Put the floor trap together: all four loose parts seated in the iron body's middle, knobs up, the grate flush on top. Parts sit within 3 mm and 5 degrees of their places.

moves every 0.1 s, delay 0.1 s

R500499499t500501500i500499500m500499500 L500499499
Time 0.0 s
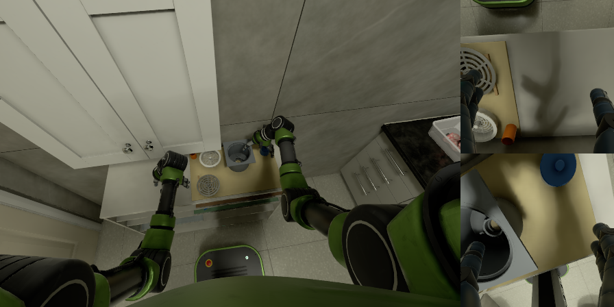C559 R540714381500600500598500482126t500425646i512574647m488574647e558646292 L435714335500600501400500498126t500575645i512426647m488426647e449654248

R497498496502500501500t500509500i500491500m500491500 L500500499502496499500
R492497492504499501500t500512500i500488500m500488500 L500500499504490498500
R486495487507497502500t500511500i500489500m500489500 L499501499508482496500
R480493483510496503500t500510499i500490499m500490499 L499502499511474495500
R474491478513495504500t500511500i500489500m500489500 L498502499513469493500
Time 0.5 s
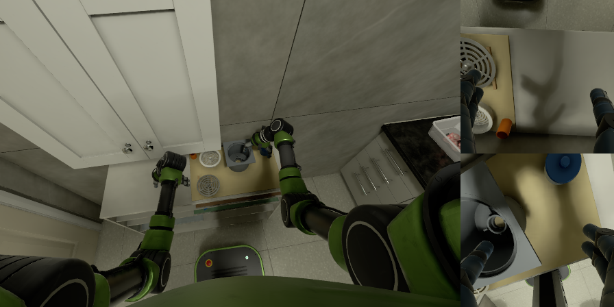C559 R537713379498600505599503483107t500437646i512561647m488561647e557648288 L435714336502600507401503486126t500575645i512426647m488426647e449654248

R470491474515495505500t500511500i500489500m500489500 L499502499513466491500
R466490472516495506500t500512500i500488500m500488500 L499502499513465489500
R464490471517494506500t500511500i500489500m500489500 L499502500512465487500
R463491471518494506500t500511500i500489500m500489500 L499503500511465486500
R463492471518494505500t500511500i500488500m500488500 L499503500510465484500
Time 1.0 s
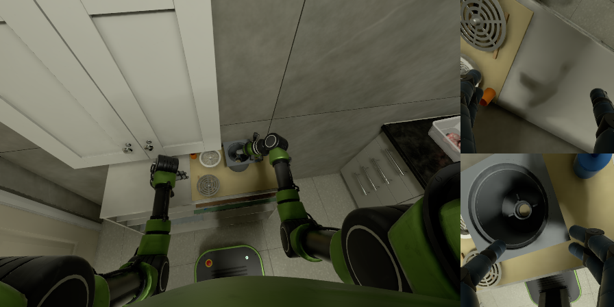C559 R524710370490596526599512492073t500454646i512544647m488544647e556653270 L435715337508596527420522444126t500575645i512426647m488426647e448655245

R463493472518494505500t500512500i500488500m500488500 L499503500509465483500
R462494473517495505500t500501500i500499500m500499500 L499502500508466482500
R461496474517495506500t500509498i500494499m500494499 L499501500508466482500
R460498476516494506500t500504500i500495500m500495500 L499501500507467481500
R459501479516494506500t500508499i500493499m500493499 L500502499506467480500
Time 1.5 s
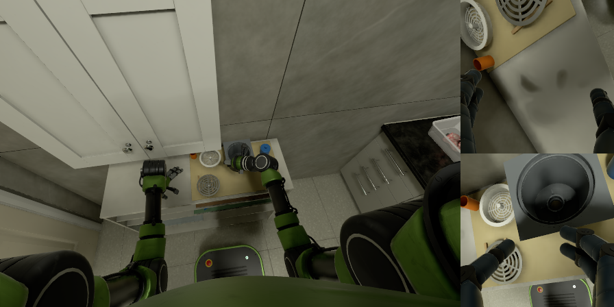C559 R510707361482587545598519503054t500464646i512535647m488535647e558655252 L434716337512590543458544421126t500575645i512426647m488426647e448655242

R458504482515494505500t500516496i500486497m500486497 L500502499505467478500
R457507487514494505500t500504499i500497499m500497499 L500502499504468477500
R457510492512494505500t500497501i500502501m500502501 L500501500504468477500
R458513500510493504500 L500501500503469476500
R460516507507493503500 L500501500503469476500
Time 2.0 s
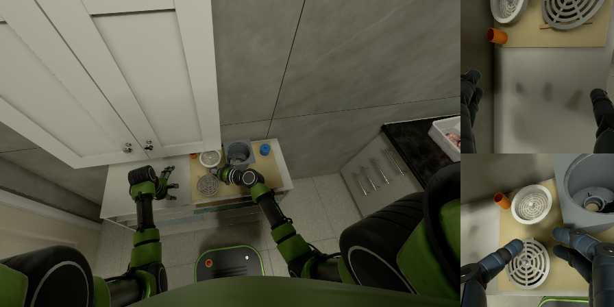C559 R491709355471574561596525516037t500473644i512527646m488527646e561655247 L434717338515581557517555418126t500575645i512426647m488426647e448655239

R463519514504492502500 L500501499502470475500
R467520520502492501500 L500500500501470475500
R472520524500493500500t500499500 L500500500501470474500
R476519525499493499500 L500500499500470474500
R480517525498494498500 L500500499500471473500
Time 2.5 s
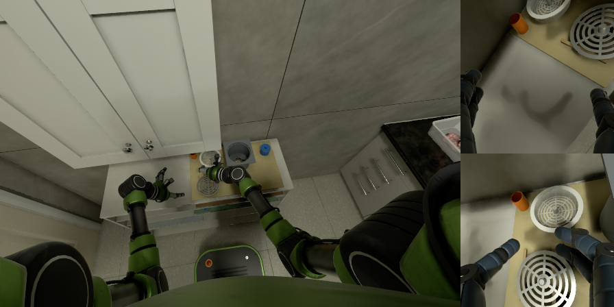C559 R477717361463570561593525527042t500470645i512529647m488529647e555655259 L434718338516574565566541438126t500575645i512426647m488426647e450655236

R483515524498494498500 L500500499500472473500
R486513522498495498500 L501500499500474475500
R489511519498495498500 L501500499500477477500
R491509516498496498500 L501500499500481481500
R493507513498497499500 L501500499500485484500
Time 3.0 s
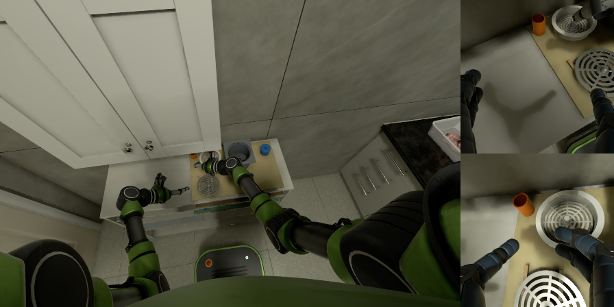C559 R470724371461573556591523534043t500469645i512529647m488529647e546651275 L435718339515569571594512468126t500575645i512426647m488426647e452655233

R495505509499498499500 L500499499500490489500
hold
hold
hold
hold
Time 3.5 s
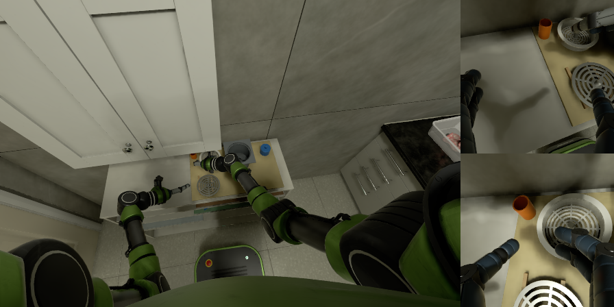C559 R468725374460574554591523536043t500469645i512529647m488529647e543649281 L434718338516567572598500479126t500575645i512426647m488426647e452655232

hold
hold
L501499499
R501499499
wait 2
L501498499
hold
R501499499e501504499 Le501503499
Re501507498
Re502511496 Le502510498
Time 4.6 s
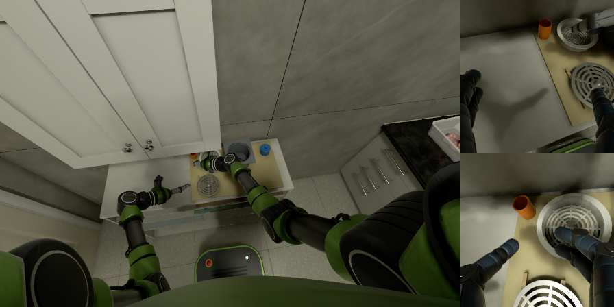C559 R468725374460574554591523536043t500469645i512529647m488529647e543649281 L435717338516567573598500479126t500575645i512426647m488426647e453655232

Re503514495 Le502512497
Re503517494 Le502514496
R500498500500500500500e503520494 Le502517496
Re504522493 Le502519496
Re504524493 L501499499e502521496
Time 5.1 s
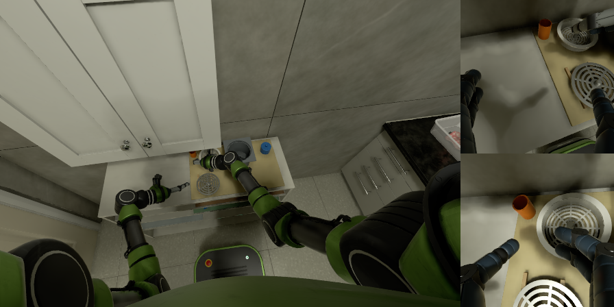C559 R468720374460574554591523536043t500469645i512529647m488529647e544650279 L435712338516567572598500479126t500575645i512426647m488426647e453654230

Re504526493 Le502523496
R501498499e504528493 Le502525496
Re504529493 Le502527497
Re503530494 Le502527497
Re503529495 Le501527498
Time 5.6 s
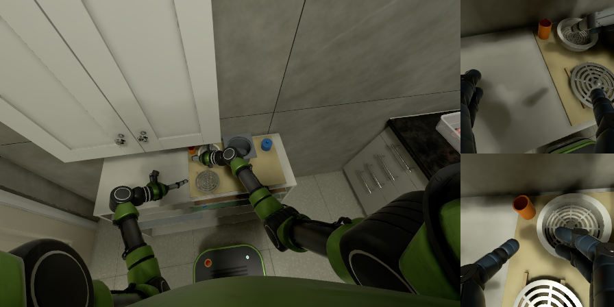C559 R468710374460574554591523536043t500469645i512529647m488529647e546651276 L435703338516567572598500479126t500575645i512426647m488426647e454654229

Re502528496 Le501527499
Re502528497 Le501527499
Re501528498 Le500527500
Re501528498 Le500527500
Re501528499 Le499527501
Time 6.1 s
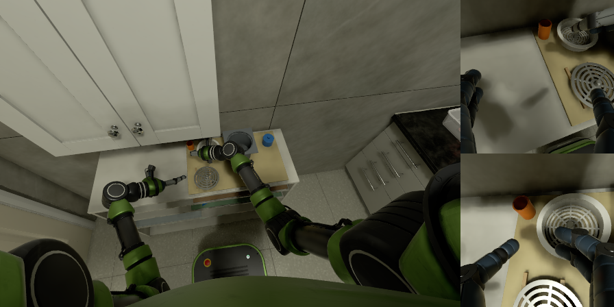C559 R468699374460574554591523536043t500469645i512529647m488529647e547652274 L435692338516567572598500479126t500575645i512426647m488426647e455654228

Re500528500 Le499528502
R500500499e500528500 Le499528502
Re500528501 Le498528503
Re499527501 Le498528504
Re499527502 Le497528504
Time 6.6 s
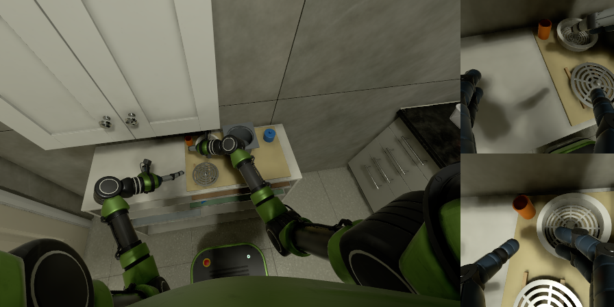C559 R468688374460574554591523536043t500469645i512529647m488529647e547652274 L435680338516567572598500479126t500575645i512426647m488426647e454654229

Re499525503 Le497527505
Re499522503 Le497523504
Re499517503 Le498519504
R501500499e499513502 L500500499e498514503
Re499510502 Le499511502
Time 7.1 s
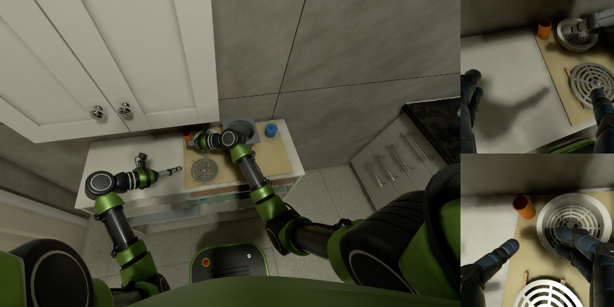C559 R468679374460574554591523536043t500469645i512529647m488529647e547652274 L435671338516567572598500479126t500575645i512426647m488426647e453655231

hold
L501500499
hold
hold
R496502507503494498500
R491505515507487496500
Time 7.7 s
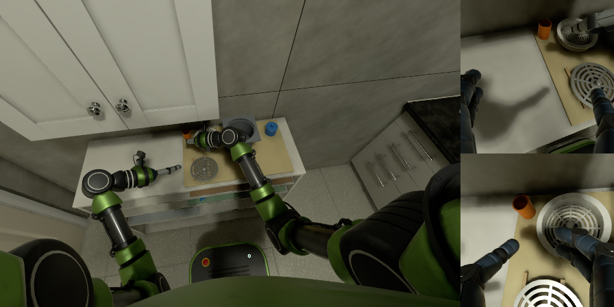C559 R468676374460574554591523536043t500469645i512529647m488529647e547652274 L435668338516567573598500479126t500575645i512426647m488426647e453655231

R486507525510477494500
R482508529512470494500
R482506530512464495500
R484503527511462497500
R486500522510464499500
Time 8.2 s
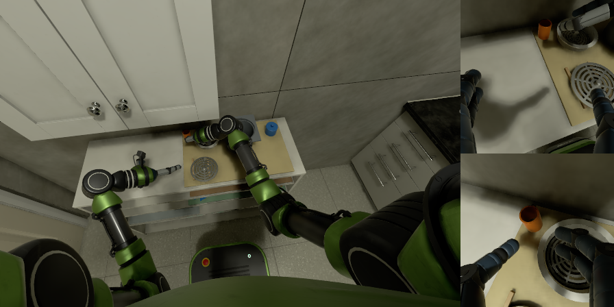C559 R462679383449571549576510564043t500469645i512529647m488529647e541646288 L435668338516567572598500479126t500575645i512426647m488426647e453655231

R489498517508468501500
R491497512507475502500
R494497508505481502500
R497498504503488502500
hold
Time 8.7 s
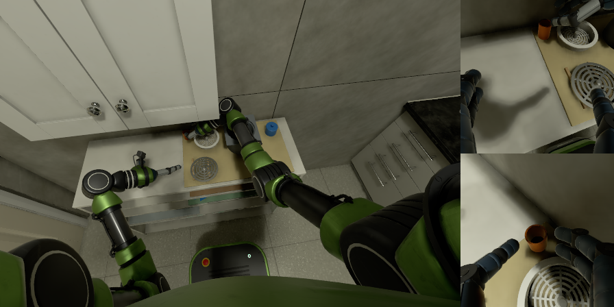C559 R457679389431565532543501590043t500469645i512529647m488529647e536634308 L435668338516567572598500479126t500575645i512426647m488426647e453654231

hold
hold
hold
R493507502501500500500
R486514505
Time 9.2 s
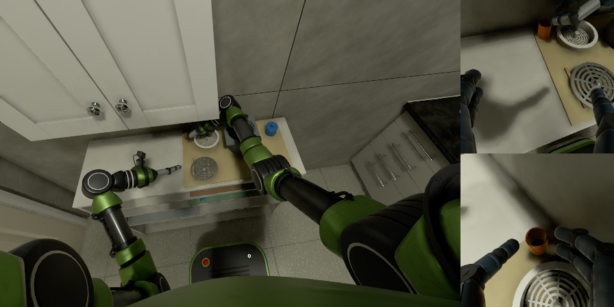C559 R457679390429564529538501592043t500469645i512529647m488529647e535631310 L435668338516567573598500479126t500575645i512426647m488426647e453654231

R484521505
R487524504
R493523501500500499500e490483516
R497519500e493487513
R500512499e496492508
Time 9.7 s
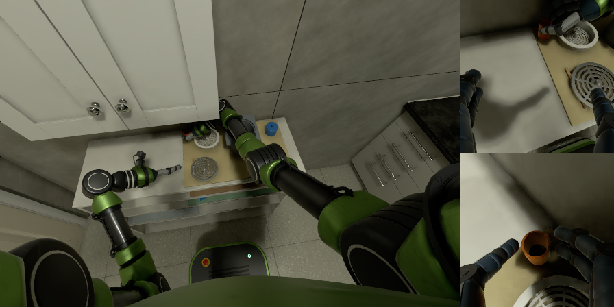C559 R451687392429564529538500593043t500469645i512529647m488529647e531625316 L435668338516567572598500479126t500575645i512426647m488426647e453654231

hold
hold
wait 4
R501498498
hold
hold
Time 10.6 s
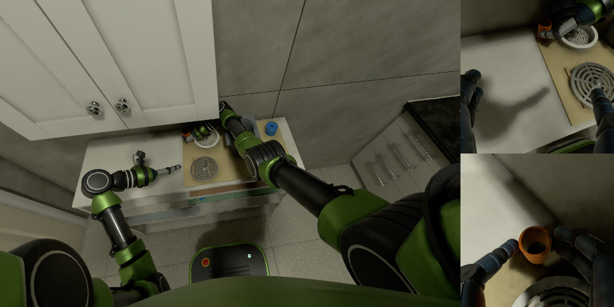C559 R451689392429565529538500593043t500469645i512529647m488529647e530623318 L435667338516567572598500479126t500575645i512426647m488426647e453655231

hold
hold
R501499498t500505500i500495500m500495500
hold
Ri500495500m500495500
R501499498t500505500i500495500m500495500
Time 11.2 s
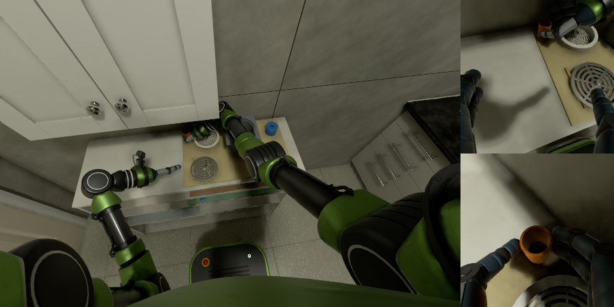C559 R451689392429565529538500593035t500473645i512525647m488525647e530623317 L435667338516567572598500479126t500575645i512426647m488426647e453654231

Rt500505500i500495500m500495500
Rt500499500i500495500m500499500
Rt500502499i500498499m500498499
Rt500506498i500496498m500495498
Rt500510497i500495498m500493498
Ri500494498
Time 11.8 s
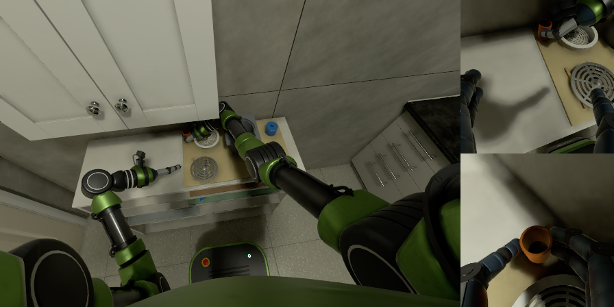C559 R451689391429565529538500593031t500475645i512522646m488523646e530624317 L435667338516567572598500479126t500575645i512426647m488426647e453655231

hold
hold
R501491498
R502483496501500501500
R505475487502500501500
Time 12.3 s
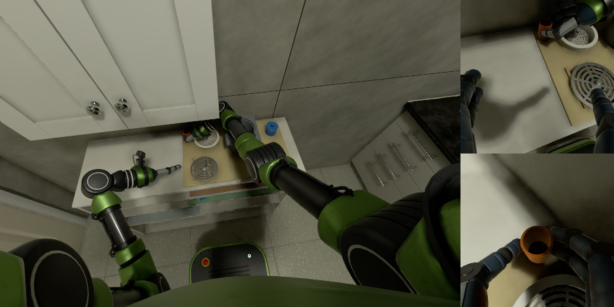C559 R451688391429565529538500592030t500476645i512522646m488523646e530624316 L435667338516567572598500479126t500575645i512426647m488426647e453654231

R509471475502500502500
R514473462503500502500
R519477452504501503500
R524484447505501503500
R528489446504501503500
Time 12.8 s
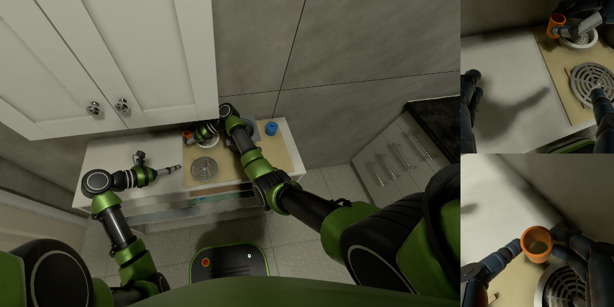C559 R456678380428562532539497592030t500476645i512522646m488523646e537638301 L435667338516567572598500479126t500575645i512426647m488426647e453654231

R532494448503501503500
R536498449502500502500
R539501452502500501500
R542502455
R545504459500500500500
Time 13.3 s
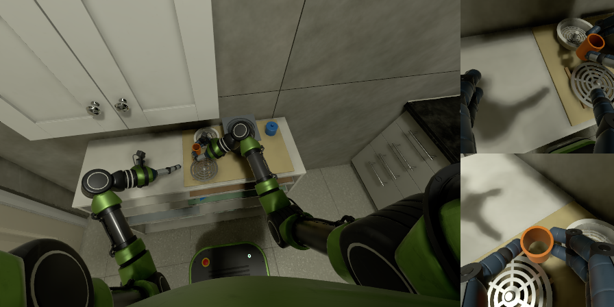C559 R470677360427559536540494591030t500476645i512522646m488523646e548651278 L435667338516567572598500479126t500575645i512426647m488426647e453655231

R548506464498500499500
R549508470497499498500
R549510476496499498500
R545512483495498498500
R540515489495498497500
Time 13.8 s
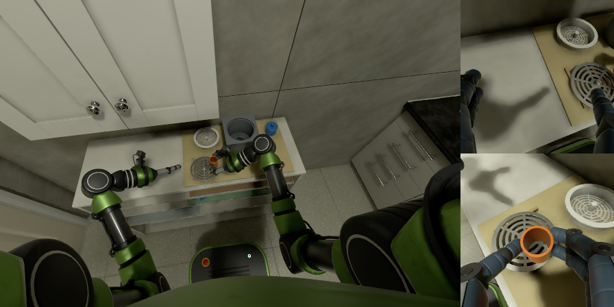C559 R489680347428561534539496592030t500476645i512522646m488523646e556654262 L435667339516567573598500479126t500575645i512426647m488426647e452655232

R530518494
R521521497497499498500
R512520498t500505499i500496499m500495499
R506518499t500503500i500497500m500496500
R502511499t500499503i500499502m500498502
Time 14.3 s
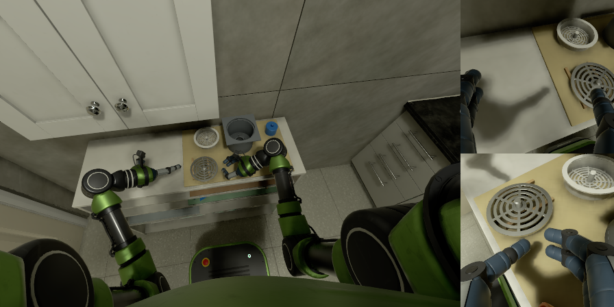C559 R499687345429564529538499593015t500484643i512516645m488516645e557655260 L435667339516567572598500479126t500575645i512426647m488426647e452655232

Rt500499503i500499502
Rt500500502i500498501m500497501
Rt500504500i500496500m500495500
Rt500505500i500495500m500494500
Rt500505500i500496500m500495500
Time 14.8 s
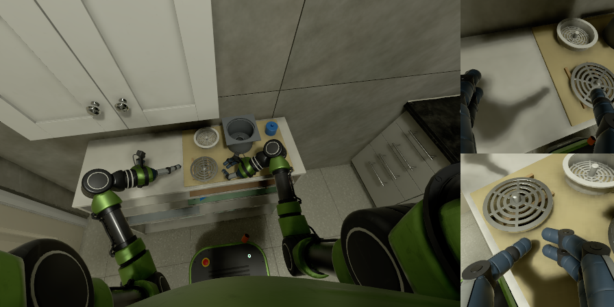C559 R500689345429564529538499593010t500485645i512513646m488512647e557655260 L435667339516567572598500479126t500575645i512426647m488426647e452655232

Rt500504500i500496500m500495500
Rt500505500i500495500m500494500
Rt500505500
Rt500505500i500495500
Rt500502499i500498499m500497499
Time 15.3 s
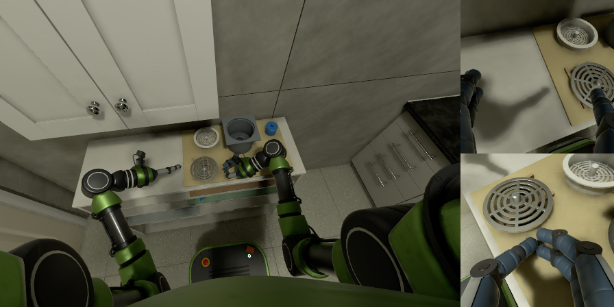C559 R499689345429564529538499593000t500492645i512507647m488505647e557655260 L435667339516567572598500479126t500575645i512426647m488426647e452655232

Rt500505498i500496499m500495498
R501496497t500503498i500498499m500497498 L500500501500499500500
R502488492501501499500t500492500i500509501m500509500 L500503505500497500500
R506485481503503496500t500482501i500523501m500518500 L499507511500494500500
R511489462504505492500t500471501i500528500m500530500 L499511516499491500500
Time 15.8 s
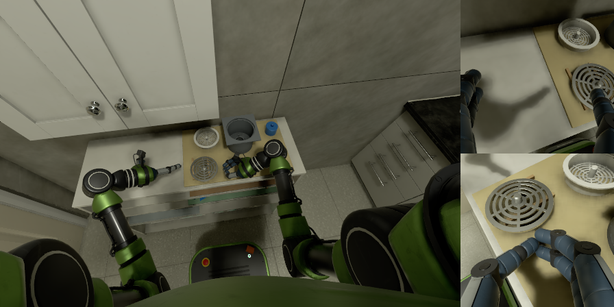C559 R500688344430564530538499592000t500491645i512508646m488507646e557655259 L434668340514567573598500481126t500575645i512426647m488426647e452655232

R517499446504506488500i500522500m500525500 L498514521499489500500
R522511434503506485500t500485500i500513500 L498516524499487500500
R525521430501506483500i500506500 L498517525500486500500
R528531430498505481500 L498517525501486500500
R529538433496504481500 L498515523501487501500
